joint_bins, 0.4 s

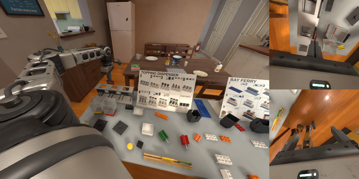R joints 105 79 -100 143 -85 90 -116, 269 -261 260, 0 0 -100, 0 -100 0, 110. L joints 91 84 -94 72 -89 87 -68, 376 598 223, -1 0 -100, -82 -57 0, 2. Torso joints 475. Base. Head 45 38. Camera 101 61 581, 56 56 -61, 71 -71 0

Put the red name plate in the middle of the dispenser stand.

128 128 128 127 128 128 127 255 128 129 128 129 128 128 128 1 128 128 128 124 128 128
